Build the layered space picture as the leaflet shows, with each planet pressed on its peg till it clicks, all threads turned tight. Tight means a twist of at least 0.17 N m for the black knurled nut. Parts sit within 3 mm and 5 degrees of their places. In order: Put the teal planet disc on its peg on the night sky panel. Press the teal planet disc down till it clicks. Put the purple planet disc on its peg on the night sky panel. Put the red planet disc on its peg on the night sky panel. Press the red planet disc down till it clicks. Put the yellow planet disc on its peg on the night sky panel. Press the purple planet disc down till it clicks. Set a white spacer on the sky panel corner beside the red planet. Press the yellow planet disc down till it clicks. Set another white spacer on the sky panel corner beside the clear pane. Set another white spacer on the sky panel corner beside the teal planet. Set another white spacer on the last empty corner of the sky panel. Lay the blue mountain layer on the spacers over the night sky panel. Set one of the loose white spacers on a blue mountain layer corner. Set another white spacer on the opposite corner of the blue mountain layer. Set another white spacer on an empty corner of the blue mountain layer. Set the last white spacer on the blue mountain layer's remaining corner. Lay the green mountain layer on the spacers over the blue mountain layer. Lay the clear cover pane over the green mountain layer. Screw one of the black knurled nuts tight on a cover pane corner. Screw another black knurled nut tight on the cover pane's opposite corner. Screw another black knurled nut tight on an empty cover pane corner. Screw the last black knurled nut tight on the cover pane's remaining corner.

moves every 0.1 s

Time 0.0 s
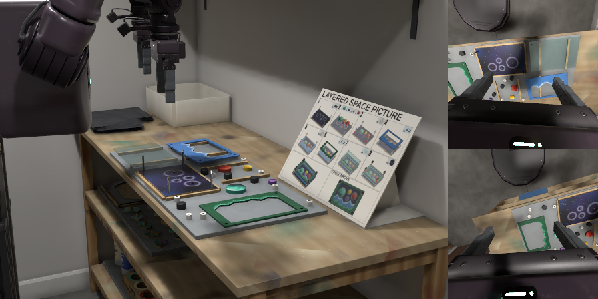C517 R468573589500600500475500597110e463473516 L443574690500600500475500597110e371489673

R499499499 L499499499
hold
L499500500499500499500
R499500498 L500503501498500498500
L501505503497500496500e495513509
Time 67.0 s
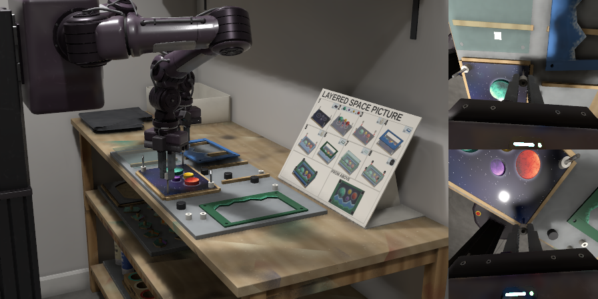C517 R463638637500600500590500456014e503535585 L469637700500600500592500540014e417537743

R500525499 L499526499
R500527499 L500526499e508510495
R500520500500500500512 L500519499500500500511
R499509500 L499509499
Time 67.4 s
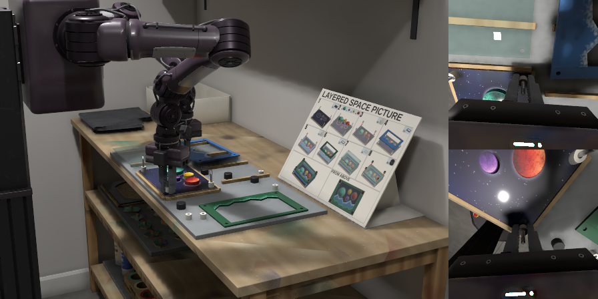C517 R463649637500600500590500456014e503542587 L469648700499600500591501540014e420541741

hold
R499500499 L499499499
hold
hold
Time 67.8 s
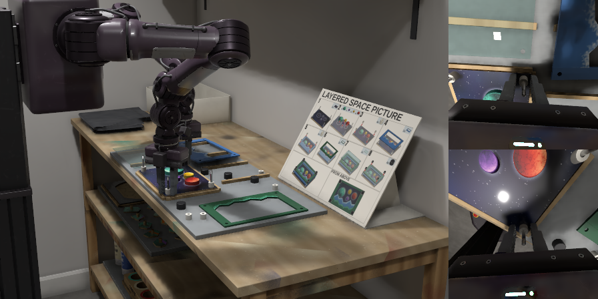C517 R463649637500600500590500456026e503543587 L469648700500600500591500540025e420542741

R500498499 L500498500
R499492499 L500492503500504500500
R499484499 L499483509500509500507
R499474499 L499473518500517500500
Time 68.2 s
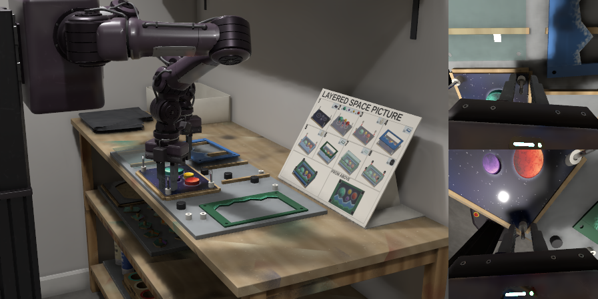C517 R463645637500600500590500456026e503540586 L469643703500600500595500531025e418539742

R499467499 L500468527500524500500
R501472500e500479495 L500475537500527500500
R504483501e500485496 L499486546500529500500
R511493503500502500500 L500494552500529500500
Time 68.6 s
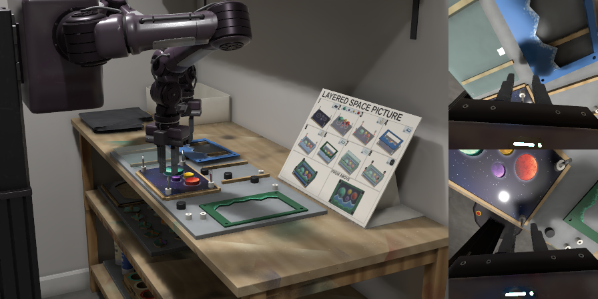C517 R464634637500600500590500455026e503532584 L469634721500600499599500489032e409531746

R519498504 L501498555500529500500
R527500505500502500500 L501499556501530500500
R534500506500503500500 L501499556501530500500e495502502
R541499507500503500500 L501499553500529499500e498503501
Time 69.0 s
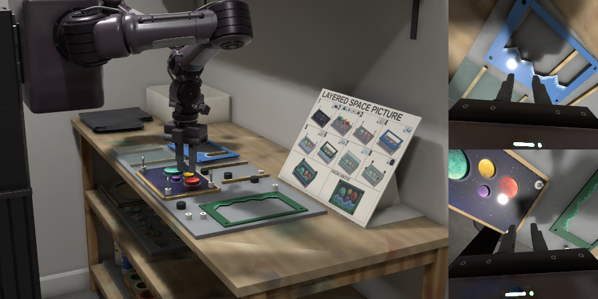C517 R478634640500600500588500452026e503531580 L470634747499600500585500447032e404530748

R546499509500503500500 L500499548500529499500e502507500
R548499509500503500500 L500498540501529500500e505507499
R549500509500503499500 L499499530501527500500e505507499
R549500509500503499500 L500499519501520500500e507505498
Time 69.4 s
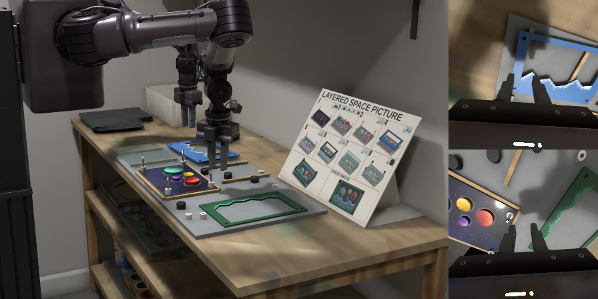C517 R500634645500600500585500448026e503530579 L470634763500600500557500418032e404533748

R549499509501503500500 L499499511500513500500
R548499510501502500500 L499499504
R548499510500502499500 L499498500501502500500
R544499509500503499500
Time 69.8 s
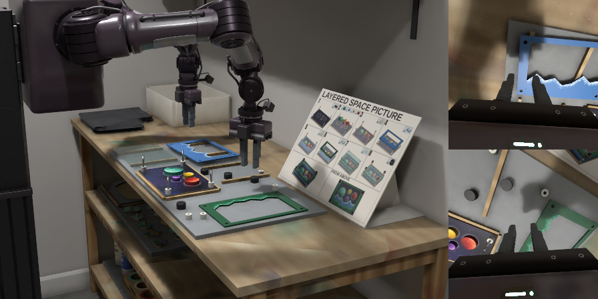C517 R521634650500600500583500444026e503531584 L470634765500600500549500413032e404533748

R540499507500503500500
R533499506500503500500
R525499505501502499500
R517499502501502499500
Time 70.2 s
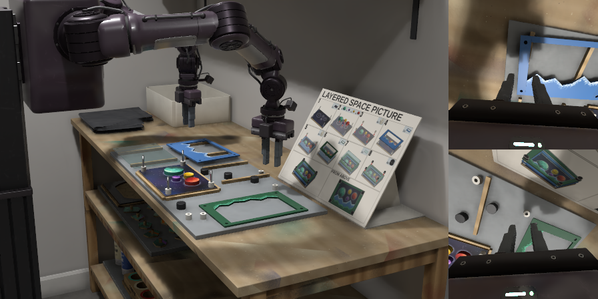C517 R535634653500600500581500441026e502533592 L470634766500600500549500413032e404533748

R510499500
R504500499
hold
hold
hold
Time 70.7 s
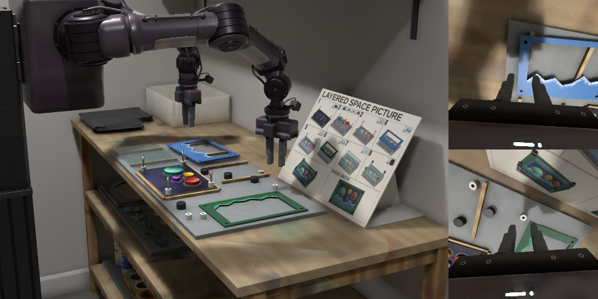C517 R537634653500600500580500441026e501534594 L470634765500600500549500413032e404533748

hold
R499499498
R499499497
hold
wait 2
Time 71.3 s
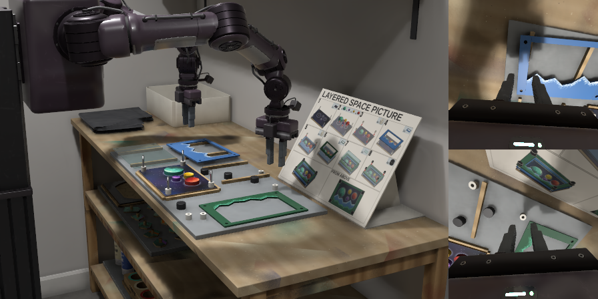C517 R537634653500600500580500441026e501534593 L470634765500600500549500413032e404533748

R499513498 L499512498
R498526498 L498525498
R498532498 L499528498
R499531499 L500524499
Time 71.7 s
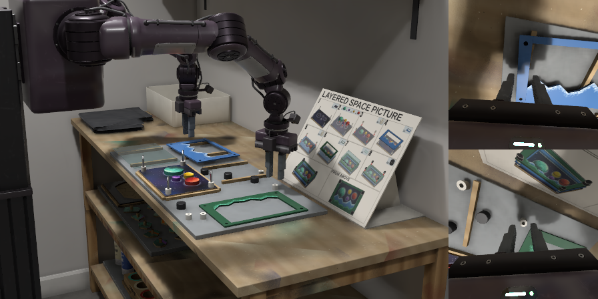C517 R537644653500600500580500441026e501540596 L470643765499600500549500413032e407537748

R499525498 L499518498
R499516498 L498513498
R499507498 L499506498
hold
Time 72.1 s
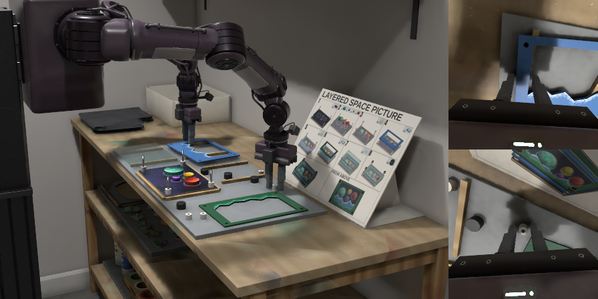C517 R537652653500600500581500441026e500545598 L470650765500600500549500413032e408540747

hold
R499499499500500500474 L499499499500500500467
hold
R499499498
hold
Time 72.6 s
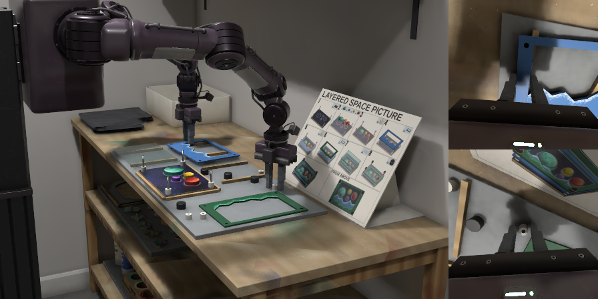C517 R537652653500600500581500441026e500545598 L470650765500600500549500413024e408540747

hold
hold
R499498499 L499497499
R499491499 L499491498
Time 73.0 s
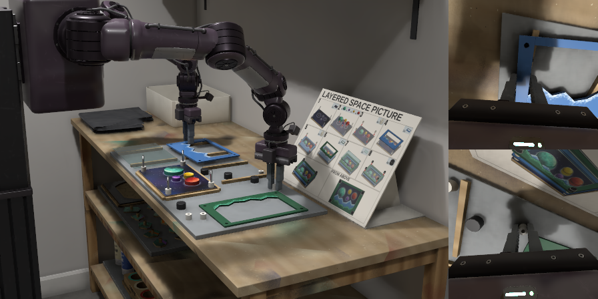C517 R537652653500600500580500441015e500545598 L470650765499600500549500413023e408540747

R499482498 L499483496
R499468497 L498472489
R498460497 L496465482
R498465498e500478499 L494470473500501500500
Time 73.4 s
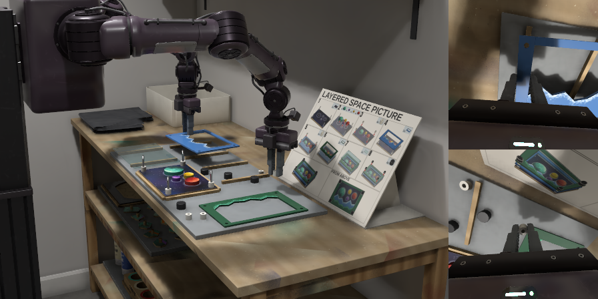C517 R537639653500600500580500441015e501537594 L469639761500600501549501413023e403535749

R498477499 L493482465
R499489499 L493492457499501500500
R500497498 L493497451499501500500e499496500
L492499447500502500500
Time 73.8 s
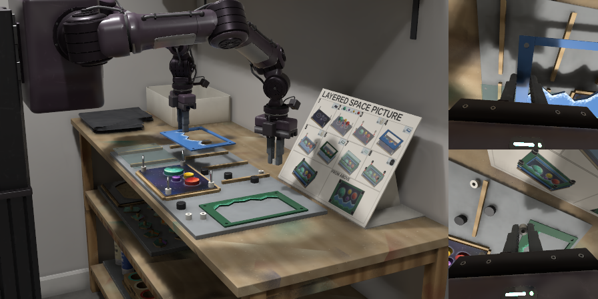C517 R537633653500600500581500441015e501533593 L466634743500600500548500412023e399532750

R500499498 L491499445
L490499444499501500500
L491499445499501500500
L491499446499502500500
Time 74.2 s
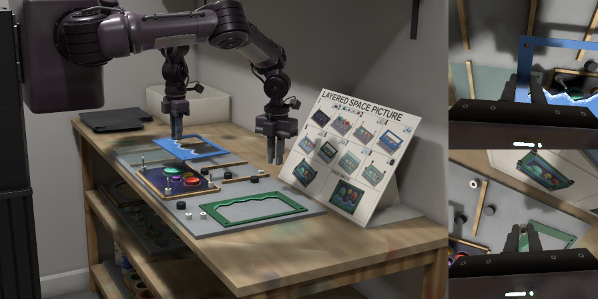C517 R537633653500600500580500441015e501533593 L462634719500600501546500411023e402533749

L491499447
L492499450500501500500e527501489
L492499454500502500500e527500488
L493500462
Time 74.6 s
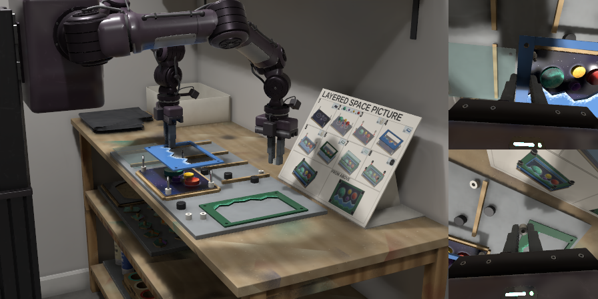C517 R537633653500600500581500441015e501533594 L459634698500600501544501410023e413533745

L495500470499501500500
L497499480
L497499488
L498499495
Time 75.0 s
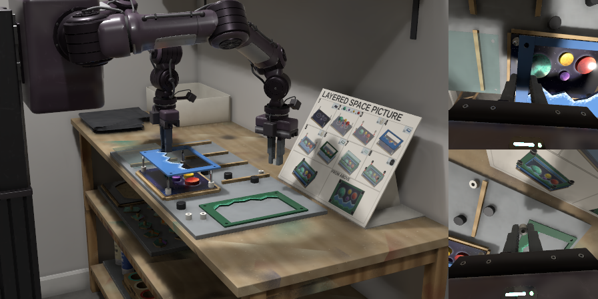C517 R537633652500600500580500441015e501533593 L458634689500600500543500410023e418534742

hold
hold
L497500506
L495501511
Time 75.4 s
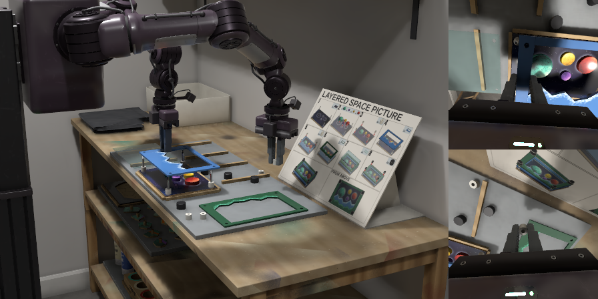C517 R537633652500600500581500441015e501533593 L457635690500600500543500410023e417535743

L494501511
L495501508
L497502504
L499503501
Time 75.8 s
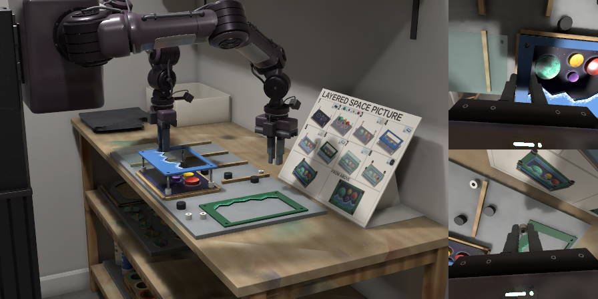C517 R537633653500600500581500441015e501533593 L455636693500600500543500410023e413535745

L500504499
L499505498
L499506499
L500506500
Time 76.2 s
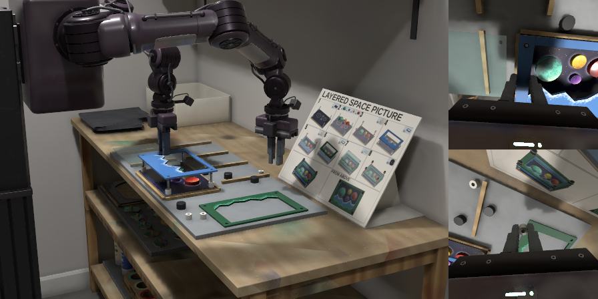C517 R537633653500600500581500441015e501533593 L456638693500600500543500410023e414536744

L499507499
L499506499
L499503499
hold
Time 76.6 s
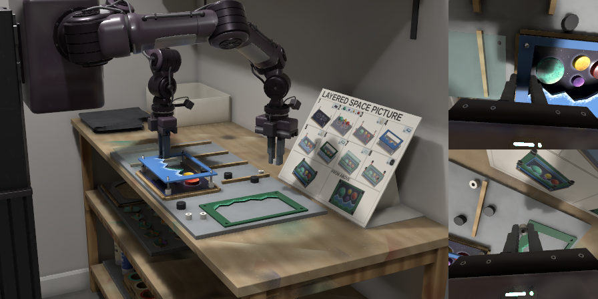C517 R537633653500600500581500441015e501533593 L455641693500600500543500410023e414538744

hold
L499505499
L499511499
L500511499
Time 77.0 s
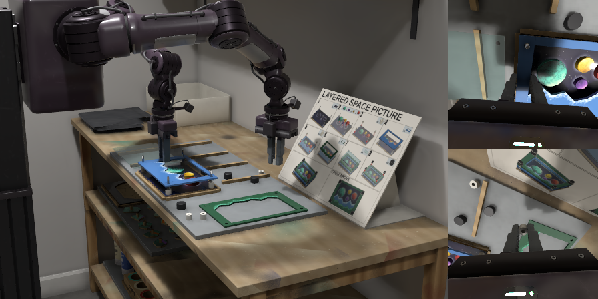C517 R537633653500600500581500441015e501533593 L455644693500600500543500410023e415539744

L500508499
L499504499
L499501499500500500510
hold
hold
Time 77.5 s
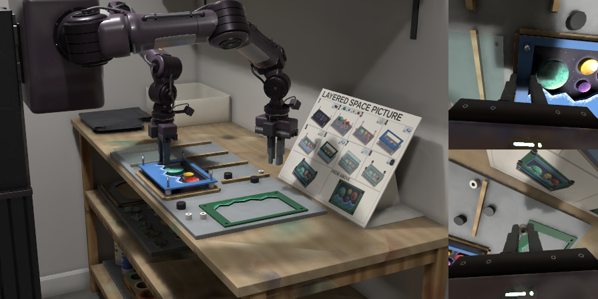C517 R537633653500600500581500441015e501533593 L455646693500600500543500410023e416541743

hold
hold
hold
L499498500500500500493
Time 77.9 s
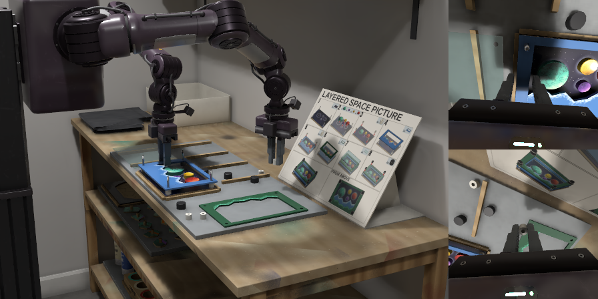C517 R537633653500600500580500441015e501533593 L455646693500600500543500410033e416541744

L499492499e501494500
Re499500504 L500485498e500490500
Re499502504 L500477494e502488499
L500473488
